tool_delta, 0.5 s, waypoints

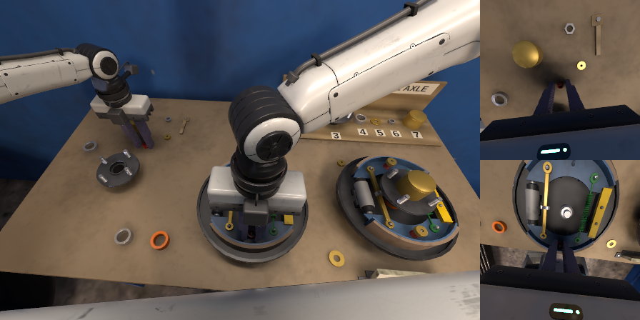R 22 407 121, 0 99 -12, 100 0 -8, 14. L -294 489 414, 0 100 0, 100 0 -8, 28. Base. Head -4 54. Camera 505, 0 81 58, 100 0 0

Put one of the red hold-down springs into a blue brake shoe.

R501500510500500500510 L500500500500500500472 B500500500
